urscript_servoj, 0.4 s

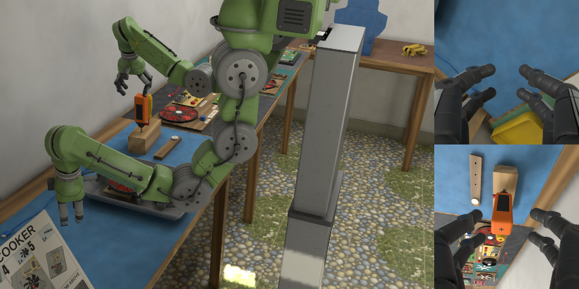R joints 4 22 40 57 101 148 94, 611 -313 263, 6 -31 -95, 97 23 -1, 62, tips 18 -39 147, 18 39 147, -18 39 146, -18 -39 147. L joints 25 0 23 97 136 150 51, 476 308 160, 20 -21 -96, -61 74 -29, 30, tips 19 23 147, 18 -23 147, -18 -23 146, -18 23 147. Torso joints 802. Base. Camera -193 1188 925, 27 -85 -46, -94 -33 6
servoj([0.0729, 0.3882, 0.6927, 0.9984, 1.7548, 2.5799, 1.6347]) # right
rq_move(130) # right
set_thumb([0.018, -0.039, 0.147]) # right
set_index([0.018, 0.039, 0.147]) # right
set_middle([-0.018, 0.039, 0.146]) # right
set_ring([-0.018, -0.039, 0.147]) # right
servoj([0.4432, -0.0087, 0.4087, 1.6980, 2.3670, 2.6181, 0.8819]) # left
rq_move(195) # left
set_thumb([0.019, 0.023, 0.147]) # left
set_index([0.018, -0.023, 0.147]) # left
set_middle([-0.018, -0.023, 0.146]) # left
set_ring([-0.018, 0.023, 0.147]) # left
set_torso([0.802])
set_base([0.000, 0.000, 0.0000])

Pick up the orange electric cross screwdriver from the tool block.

servoj([0.0895, 0.4322, 0.6194, 0.9956, 1.7398, 2.5566, 1.7713]) # right
rq_move(129) # right
servoj([0.4436, -0.0098, 0.4096, 1.6986, 2.3661, 2.6194, 0.8805]) # left
set_index([0.018, -0.022, 0.146]) # left
set_middle([-0.018, -0.022, 0.146]) # left
set_ring([-0.018, 0.022, 0.147]) # left
set_base([0.000, 0.000, 0.0002])
